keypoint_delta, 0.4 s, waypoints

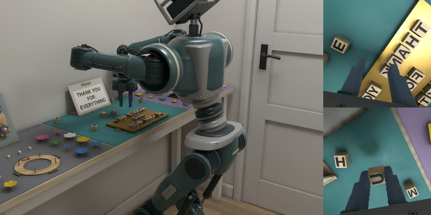R -200 542 1964, 1 100 1, 79 -1 61, 23. L -169 544 1703, 1 100 5, 97 1 -25, 36. Base. Camera 609, 0 31 95, 100 0 0

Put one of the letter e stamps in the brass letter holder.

R499485400502499515497500483 L405491465474498560484498478 B500500500
